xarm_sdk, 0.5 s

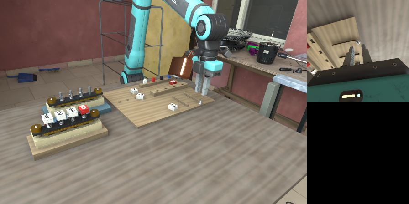R 689 -278 66, -1 0 -100, 97 -26 -1, 23. Camera 1017 -971 402, -55 69 -47, 77 64 5
arm.set_servo_cartesian([689.2, -278.0, 66.4, -179.7, 0.2, 75.2])
arm.set_gripper_position(175)

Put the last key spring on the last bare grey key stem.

arm.set_servo_cartesian([693.1, -273.9, 48.4, -179.9, -0.1, 75.1])
